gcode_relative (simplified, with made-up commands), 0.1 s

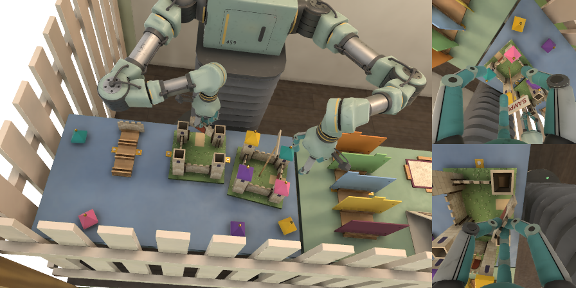R 313 -111 138, 3 -2 -100, -86 51 -4, 2, tips 0 -12 146, 6 4 146, -6 4 146. L 505 198 287, 0 0 -100, 92 -39 0, 68, tips 0 42 147, 36 -21 147, -36 -21 147. Base. Camera 952 -149 1129, -49 8 -87, -4 99 11

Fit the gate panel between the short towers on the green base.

T1 G91 G1 X0.1 Y-0.3 Z-1.0 A0.5 B-0.1 C4.5 S0.0
T2 G91 G1 X0.0 Y0.0 Z0.0 A0.0 B0.0 C0.0 S68.9
